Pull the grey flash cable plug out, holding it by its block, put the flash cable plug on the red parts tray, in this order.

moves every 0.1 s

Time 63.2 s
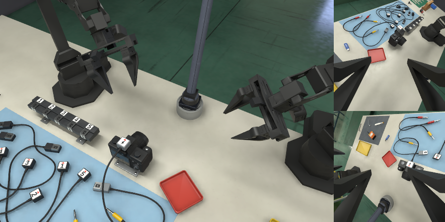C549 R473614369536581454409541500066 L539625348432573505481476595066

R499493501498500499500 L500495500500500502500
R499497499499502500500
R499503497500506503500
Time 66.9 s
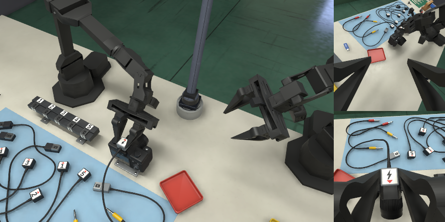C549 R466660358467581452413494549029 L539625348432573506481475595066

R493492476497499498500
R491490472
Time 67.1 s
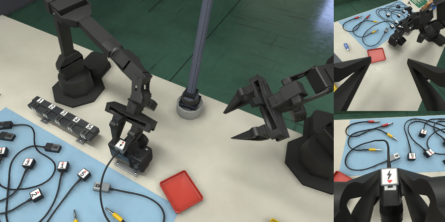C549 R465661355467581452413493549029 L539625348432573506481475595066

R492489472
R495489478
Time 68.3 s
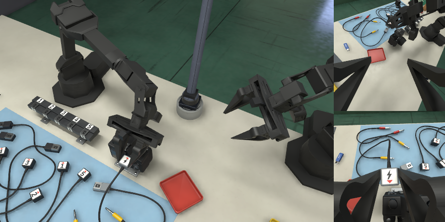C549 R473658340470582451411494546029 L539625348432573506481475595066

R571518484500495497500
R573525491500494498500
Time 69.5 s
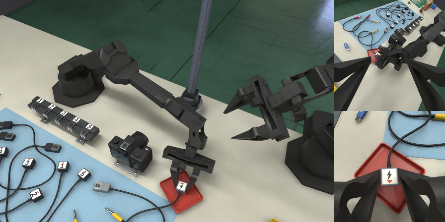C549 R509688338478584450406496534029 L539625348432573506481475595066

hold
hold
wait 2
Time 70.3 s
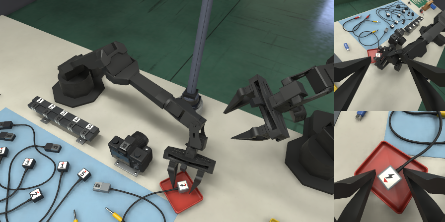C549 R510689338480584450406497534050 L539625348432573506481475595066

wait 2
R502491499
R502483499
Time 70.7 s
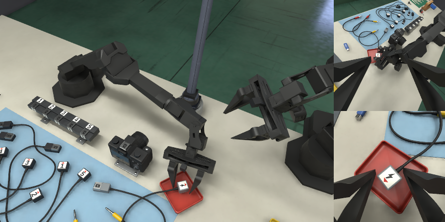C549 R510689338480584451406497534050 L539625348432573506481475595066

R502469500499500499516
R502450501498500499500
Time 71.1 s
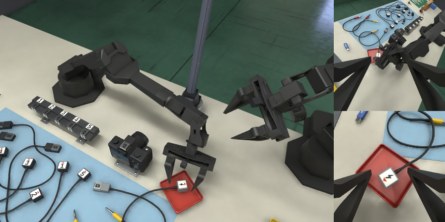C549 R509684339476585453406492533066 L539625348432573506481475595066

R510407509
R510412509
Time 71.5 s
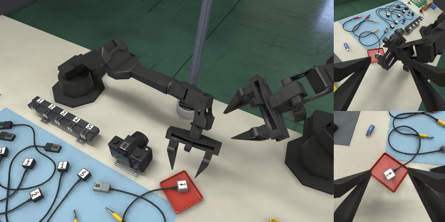C549 R511668341476585452406492533066 L539625348432573506481475595066

R503456502
hold
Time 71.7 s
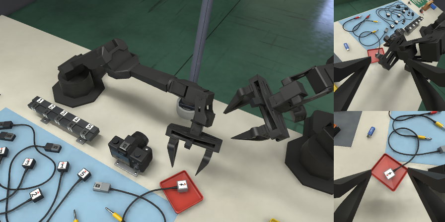C549 R511667342476585452406493534066 L539625348432573506481475595066

hold
hold
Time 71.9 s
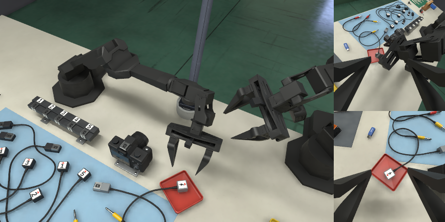C549 R511666342476585452406493534066 L539625348432573506481475595066

hold
hold
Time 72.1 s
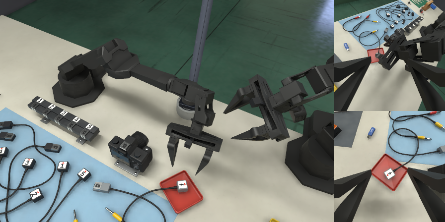C549 R511666342476585452406493534066 L539625348432573506481475595066

hold
hold
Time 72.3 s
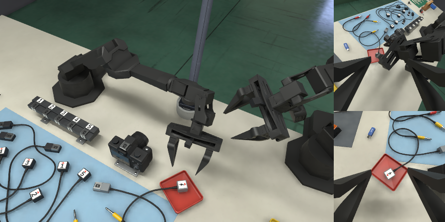C549 R511666342476585452406493534066 L539625348432573506481475595066

hold
hold
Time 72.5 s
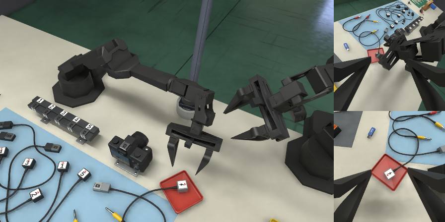C549 R511666342476585452406493534066 L539625348432573506481475595066

done
